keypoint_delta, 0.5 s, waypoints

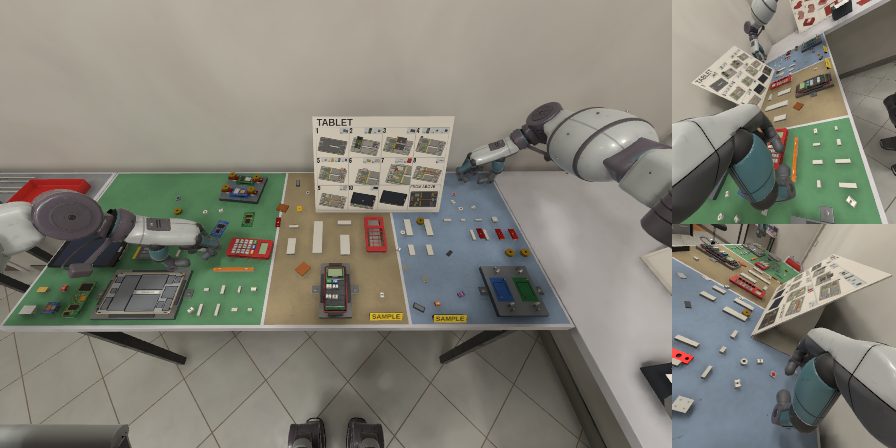R 470 610 646, -2 100 0, -99 -2 15, 15, tips 24 33 134, 26 83 135, 9 54 93. L -343 552 306, 0 100 0, -90 0 -44, 12, tips 24 -35 133, 26 -81 135, 9 -54 92. Base. Head 0 53. Camera 666, 0 80 60, 100 0 0

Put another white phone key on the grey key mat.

R434502559508499502499500504t500500500i500500500m500500500 L500499500495501499504500503t500500500i499500500m500500500 B500500500
